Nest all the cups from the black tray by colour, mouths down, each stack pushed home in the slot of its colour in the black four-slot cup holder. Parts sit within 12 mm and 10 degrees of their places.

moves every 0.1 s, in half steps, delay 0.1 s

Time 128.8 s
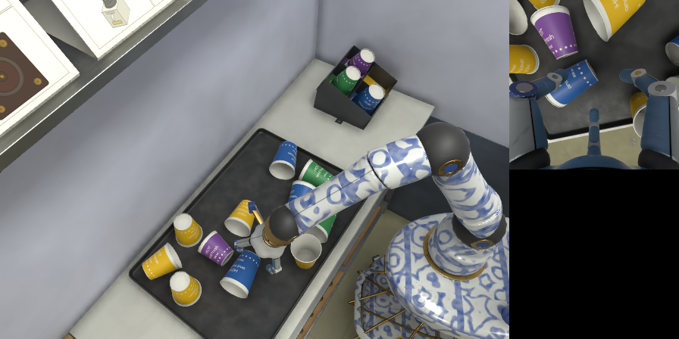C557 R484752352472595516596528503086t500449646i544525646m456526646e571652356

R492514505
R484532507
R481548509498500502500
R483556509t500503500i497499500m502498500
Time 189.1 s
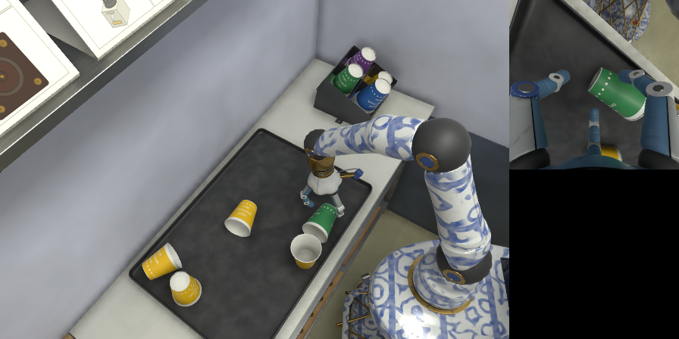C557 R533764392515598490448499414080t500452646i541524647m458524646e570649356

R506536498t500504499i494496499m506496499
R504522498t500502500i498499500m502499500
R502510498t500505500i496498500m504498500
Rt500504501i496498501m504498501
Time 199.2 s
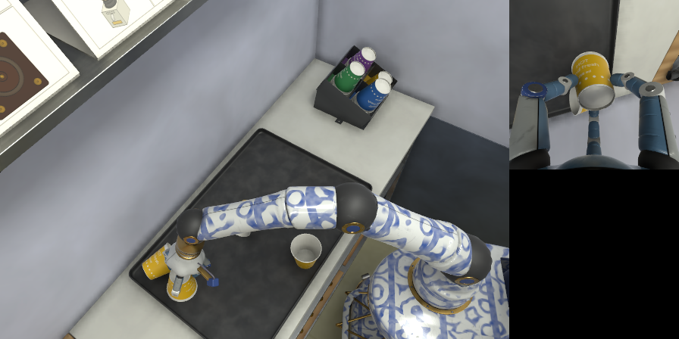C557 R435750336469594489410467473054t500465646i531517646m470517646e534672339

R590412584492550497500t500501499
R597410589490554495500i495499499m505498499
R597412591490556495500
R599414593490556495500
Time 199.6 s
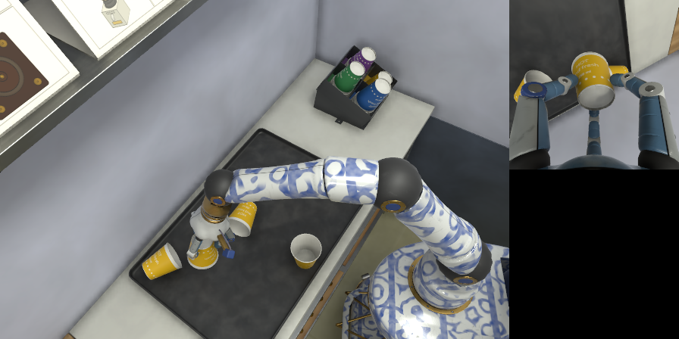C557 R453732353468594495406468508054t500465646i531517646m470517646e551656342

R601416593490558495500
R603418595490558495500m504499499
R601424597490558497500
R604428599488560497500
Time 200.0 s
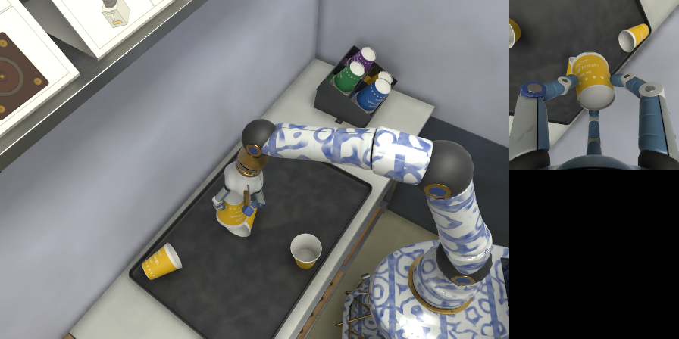C557 R474714372469595500416472547054t500465646i531517646m470517646e569647342

R608434598488562499500
R610440600488562499500
R610448602490562499500
R612454606490564499500t500501500
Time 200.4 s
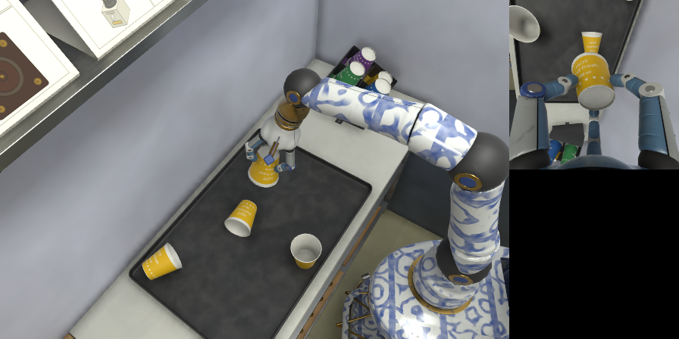C557 R496700393470595505445478581054t500465646i531517646m470517646e581643342

R612462606488564501500
R614470608488564503500
R614482608490566503500
R616492610490566503500i496499499
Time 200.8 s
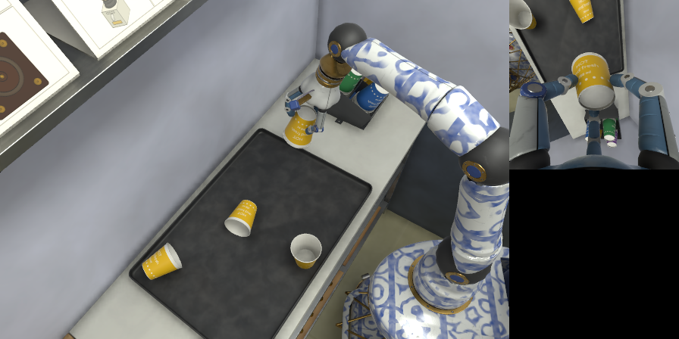C557 R519692415472595510487486598054t500465646i531517646m470517646e586642345

R616502608490566503500
R614512608492564505500
R614520608492564505500
R614526606492564505500
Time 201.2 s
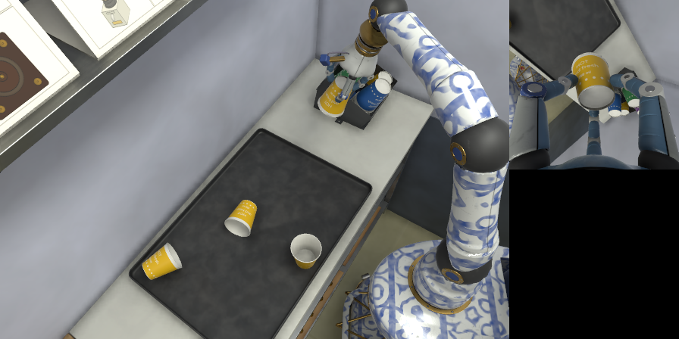C557 R544692439475596515535494594054t500465646i530517646m470517646e584644353

R612536606492564507500
R612542604494562506500
R610548604494560506500
R608552602496560506500
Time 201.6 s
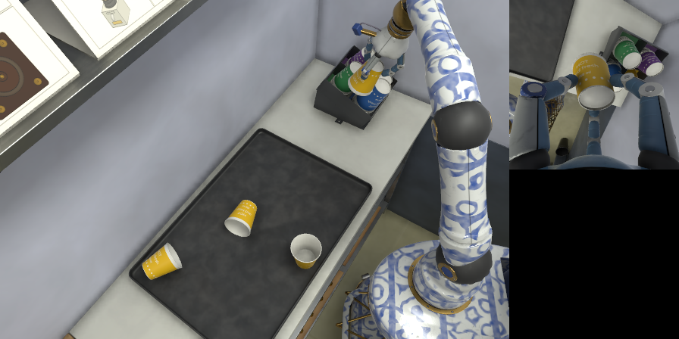C557 R568699461478596519573503568054t500465646i530517646m470517646e582650369

R608556604497560508500
R606558600497558508500i497498499
R593562593496552506500
R570562579498542506500
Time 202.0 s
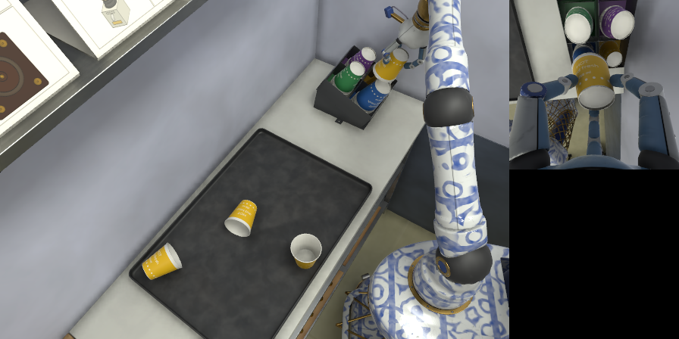C557 R591710483482596523595510531054t500465646i530517646m470517646e587664390

R532568558502528504500
R501572538502514502500
R482562523
R481548515m504498499
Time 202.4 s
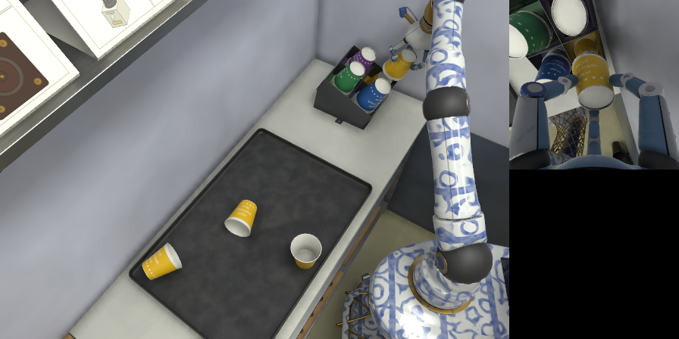C557 R600723495484596525599514509054t500465646i530517646m470517646e592676401

R488524507i497499500
R494508502
hold
Ri496499499m503499499
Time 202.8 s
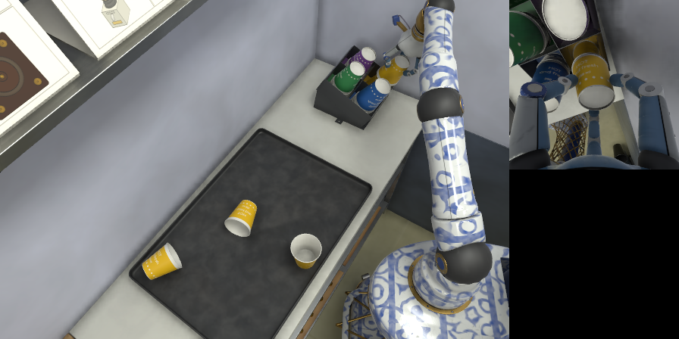C557 R598731498485596525599514509053t500465646i531517646m471517646e590678402

hold
hold
R496512502504500498500
R490526505506498498500
R485540509
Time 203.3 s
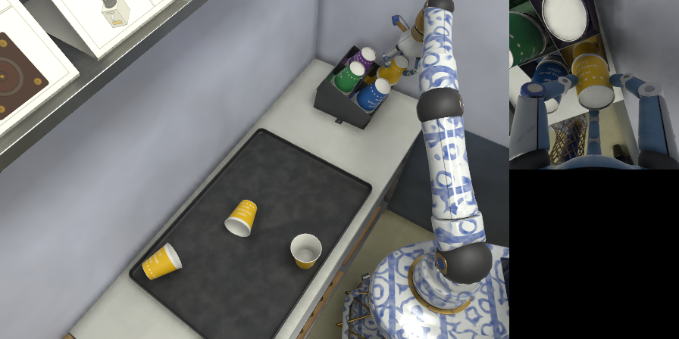C557 R597732498485595526599513509053t500465646i530517646m470517646e589678402

R483548513
R481552513
R481550513m503498499
R485546511
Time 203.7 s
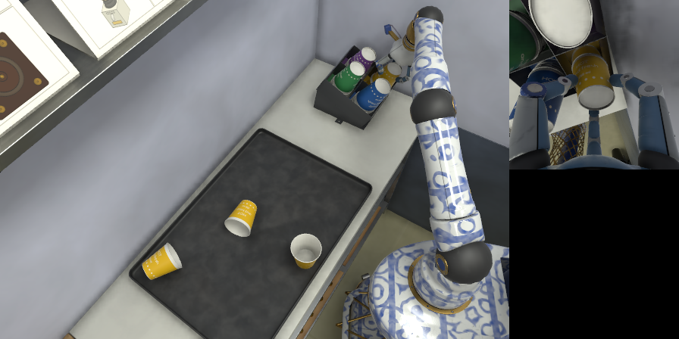C557 R593741501485595527599513510053t500465646i530517646m470517646e587680403

R487540511i498499499m503499499
R488528507t500501500i499500500m501500500
R492518505t500499500i499500500m500501500
R494514504i500501500m499501500
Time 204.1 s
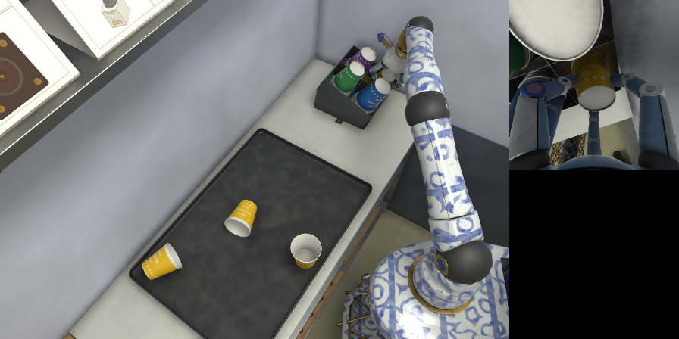C557 R591750503485595528599512510055t500464646i532517646m470517646e585684405

R496510502t500498500i501500500m499501500
Rt500497500i501501500m499501500
Rt500494500i505503500m495503500
Rt500492500i509505500m491506500
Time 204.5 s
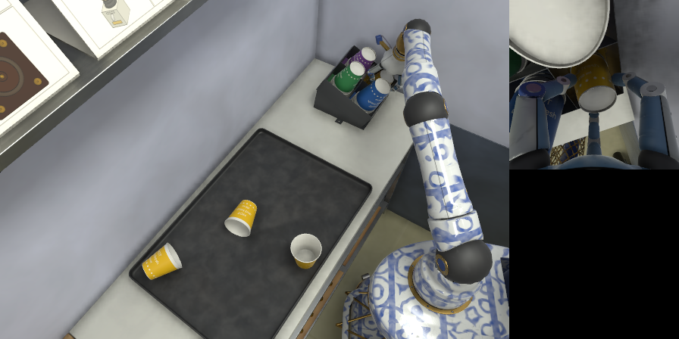C557 R590752503485595528599512510059t500462646i533518646m468518646e585685406

Ri507505500m493505500
R500498500i504503500m496503500
R506484496t500498500
R511462489t500499501
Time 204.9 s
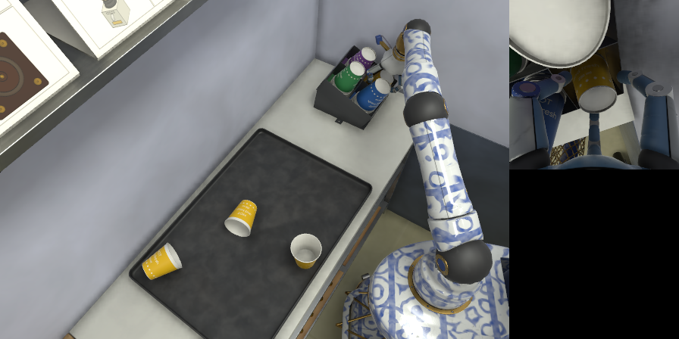C557 R590752503485595528599512510076t500455646i540523646m460523646e585685406

R516430475
R515406461498500500500e497448466
R491396434496500502500e482430445
R459402411494500502500
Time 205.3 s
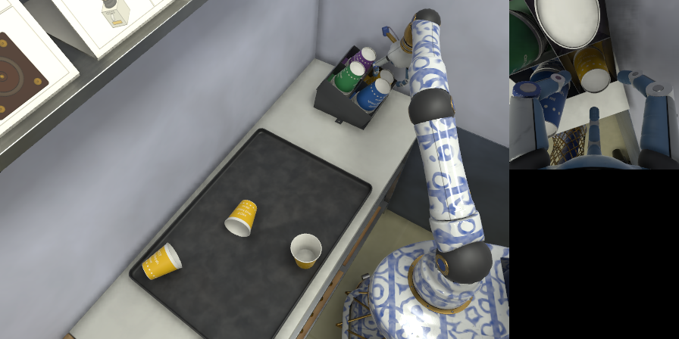C557 R593738498485595528599513510077t500454647i541523646m460524646e585677401

R424430395492500503500
R402464397492500503500t500498500i502501501m498501501
R388488400492498503500t500496500m497501501
R382500400490498503500i502501500m497501500
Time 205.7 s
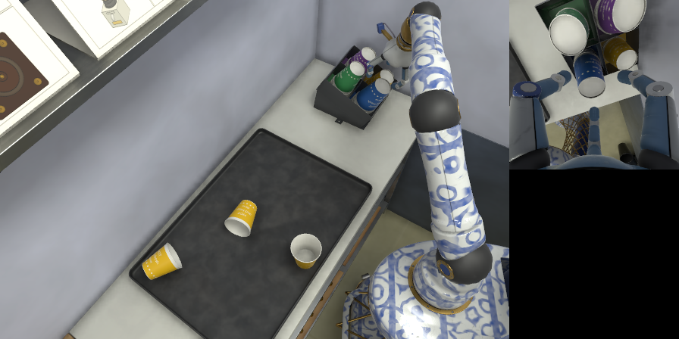C557 R579724478483595525598515509078t500453647i541524646m460524646e577660382

R382508402490500501500t500498500
R380512403490500501500
R378514401492498501500
R383516404492498501500
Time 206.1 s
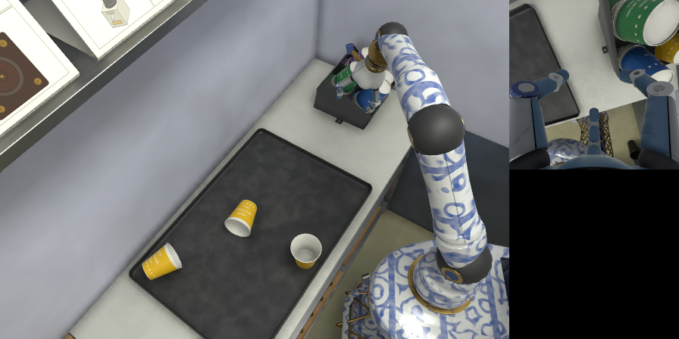C557 R554725457482596520598517509083t500450647i543525647m457525646e571652365

R381520405492498501500
R381522405490498501500
R383524404492498501500
R385526406492498501500
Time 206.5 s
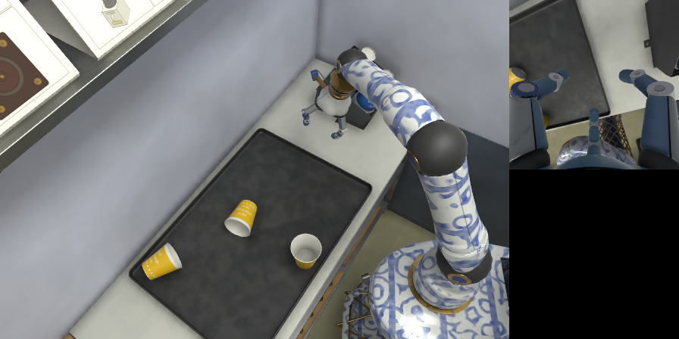C557 R529729436482597514598517509084t500450647i543525647m457525646e568649353

R385530406492498501500
R385534406494496500500
R385534406494496498500
R387536408494498498500
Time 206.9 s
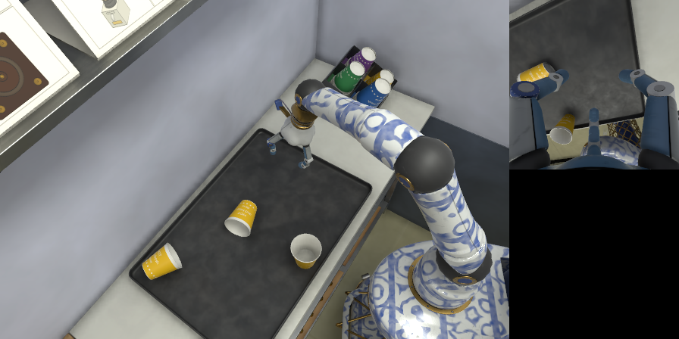C557 R504735416482598509598517510084t500450647i543525647m457525646e560651346

R394552420494498498500
R409566433
R439562458498498500500
R466548480498498502500
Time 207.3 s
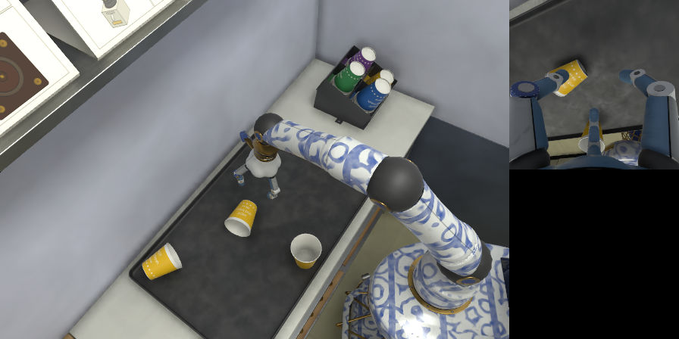C557 R483746399484599505598515510084t500450647i543525647m457525646e548658341

R490526497
hold
hold
hold
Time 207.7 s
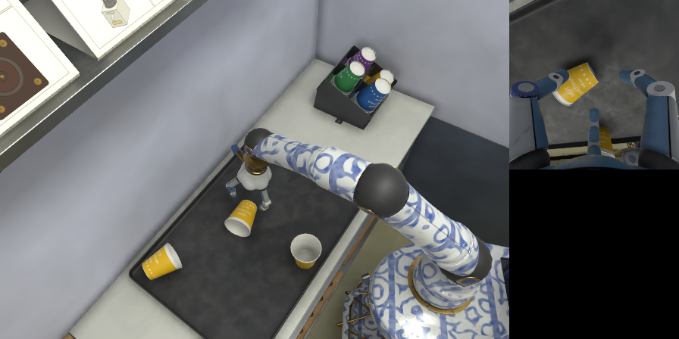C557 R478753396483599504598516511084t500450647i543525647m457525646e544661341

R498516500
R494534500
R492548501
R490554503t500503500i498499500m503499500
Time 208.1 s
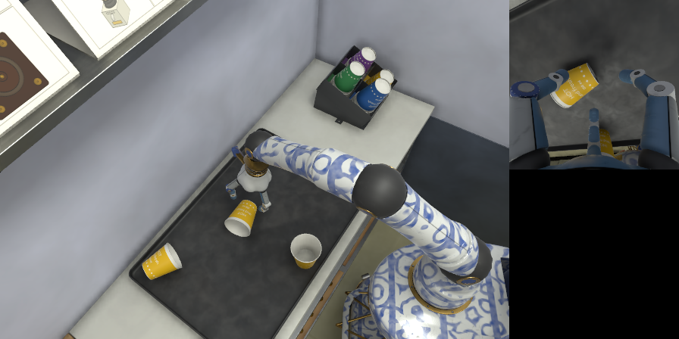C557 R478756396483599504598516511084t500450647i543525647m457525646e543663342

R490556503t500508500i493496500m507496500
R492550503t500501500i498499500m502499500
R494536502t500505499i494496499m506496499
R496524500t500503500i498499500m502499500
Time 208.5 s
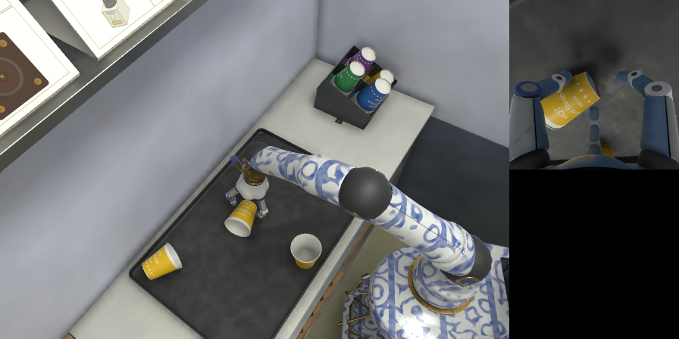C557 R475768396483599504598516511074t500455647i539523647m461523646e538668343

R498510500t500505500i496498500m504498500
Rt500505500i496498500m504498500
R500500500t500502500i497498500m503498500
Rt500505499i494496499m507495499
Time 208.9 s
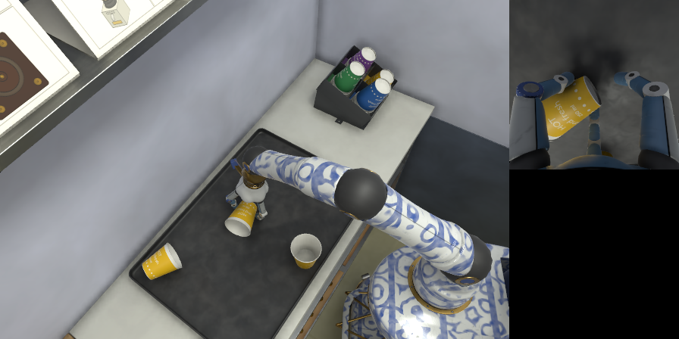C557 R475771396483598504598516511067t500458647i535521646m464522646e537669344

Rt500508498i491494498m510492498
hold
R504488502t500511498i492496498m511491497
R510466503498496498500t500510498i496498499m509491497
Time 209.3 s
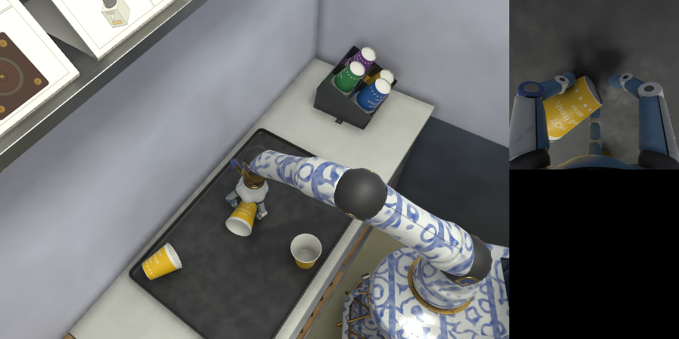C557 R475771396483598504598516511057t500460646i527515645m467521646e537669344

R533448514493486492500t500507499i500501500m505492498
R568446529485470483500t500504499i504502501m502492499
R604452544475458482500t500503500i505503502m501493500
R628466555463448487500t500502500i505503502m500495500
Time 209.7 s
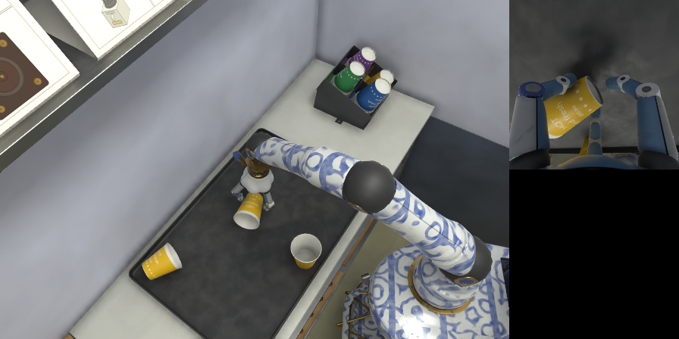C557 R482762399488599498597512521054t500462646i525515644m468521646e541665347

R639474560456444499500t500502500i504502501m501497500
R641480562453446516500t500501500i503502501m501498500
R635480560454450531500
R629480561459454545500i502501500m501499500
